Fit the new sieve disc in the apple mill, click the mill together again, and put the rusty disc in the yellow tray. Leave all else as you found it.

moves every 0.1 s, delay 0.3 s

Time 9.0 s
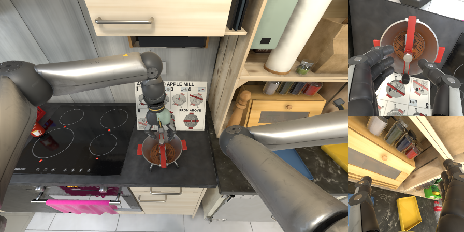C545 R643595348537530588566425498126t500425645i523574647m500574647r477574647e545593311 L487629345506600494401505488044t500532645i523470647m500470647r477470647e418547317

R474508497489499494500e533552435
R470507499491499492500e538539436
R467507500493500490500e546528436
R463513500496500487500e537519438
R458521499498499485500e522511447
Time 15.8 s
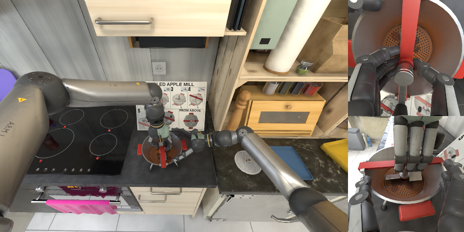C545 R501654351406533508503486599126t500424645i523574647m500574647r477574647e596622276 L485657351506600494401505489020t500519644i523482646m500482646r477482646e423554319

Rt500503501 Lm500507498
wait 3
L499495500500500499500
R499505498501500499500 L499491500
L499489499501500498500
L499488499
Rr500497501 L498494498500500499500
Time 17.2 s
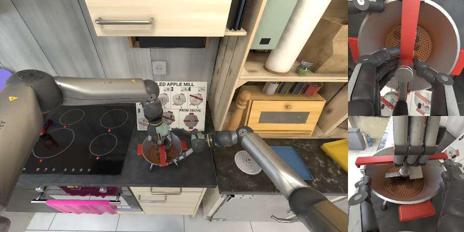C545 R501654351406533508503486599126t500424645i523574647m500574647r477574646e596622276 L485653351509599495401508489018t500518644i523483646m500482646r477483646e420552318

R503494497 L500483499
R505488497t500503501 L500470500501500501500
R505484498 L501458499e499473497
R500484499505499499500t500503500i500496500m500496500r500497500 L492457497
R490485502511497498500t500504499i500493500m500493500r500496499 L476466496
R478485505518495495500t500506499i500490500m500490500r500493499 L461479497
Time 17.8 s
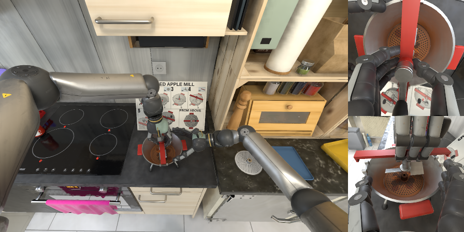C545 R503652350406534508503486599126t500426646i523574647m500574647r477572647e598621275 L485647351508600495401508489018t500518644i523483646m500482646r477483646e420549317

R470483508524492491500t500508499i500490499m500490499r500492499 L451491498
R469483508526490487500t500509500i500489500m500489500r500490500 L447499497
R473485505525489482500t500509500i500489500m500489500r500490500 L448499497e464498482
R479489502522488478500t500507500i500489500m500489500r500489500 L451498496e468498482
R484493500518488476500t500506500i500488500m500488500r500489500 L455498495e473499483
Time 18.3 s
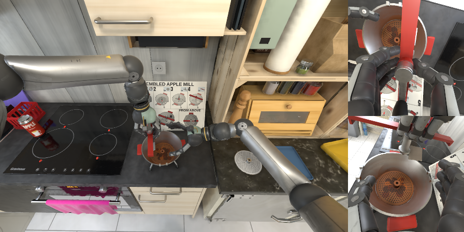C545 R495644353408539510493461592112t500433645i523563647m500563647r477564647e596619280 L470632351508600496401507489018t500518644i523483646m500482646r477483646e406539312

R487496498515487473500t500506500i500489500m500489500r500488500 L463499496e479501486
R490499497512486471500t500507499i500488500m500488500r500488500e476452545 L474499498e487500491
R494503496508485470500t500509499i500488500m500488500r500488500e473439546 L486499499
R498506495505486469500t500510500i500488500m500488500r500488500e463434543 L495499499
R500507494503486469500t500510500i500488500m500488500r500488500e452435535
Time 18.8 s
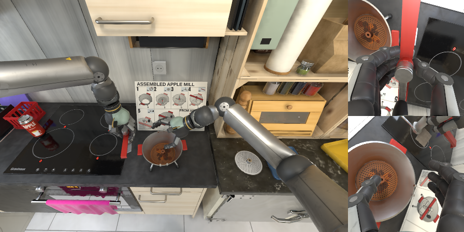C545 R485640355429569511452441565086t500443646i523547647m500547647r477548647e588606298 L445632350508600496401507489018t500518644i523483646m500482646r477483646e389539302

R501508493501486469500t500510500i500488500m500488500r500488500e438437527
R502516495500488472500t500510500i500495500m500495500r500490500e436452515
R503528497499491479500t500510500i500495500m500495500r500495500e445472505
R504530500499495487500t500511500i500497500m500497500r500496500e461486500
R505523502t500512500e479497500
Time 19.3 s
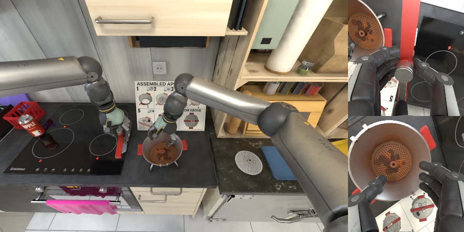C546 R484644352476597504412476542057t500455645i523530647m500530647r477531647e567572318 L442633350508600495401507489018t500518644i523483646m500482646r477483646e388539300

R504515501t500501500e491500500
Rt500504499i500496499m500496499r500497499
Rt500502500i500499500m500499500r500500499
Rt500505500r500501500
Rt500505500i500501500m500501500
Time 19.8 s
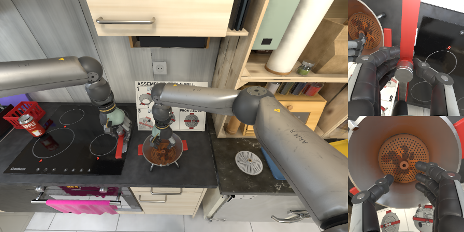C545 R487657353497600501406497534039t500468645i523525647m500525647r477525647e551564319 L442633350508600495401507489018t500518644i523483646m500482646r477483646e388539300

Rt500503499i500499499m500499499r500499500
Rt500507498i500496499m500496499r500496499 L502498499
R502499497t500502500i500501500m500501500r500500501 L504498498
Rr500501501
hold
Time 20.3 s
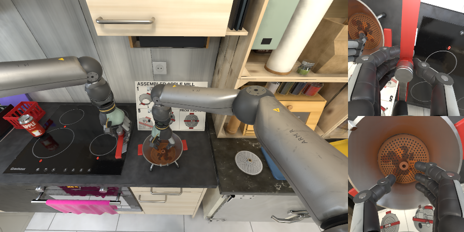C545 R486657353497600502406496534034t500472645i523524646m500524646r477525646e551564319 L442633350508600495401507489018t500518644i523483646m500482646r477483646e388539300

Rr500501500
hold
R502501499 L501498499
R502507499e495500500
R503515500500500499500e490500499
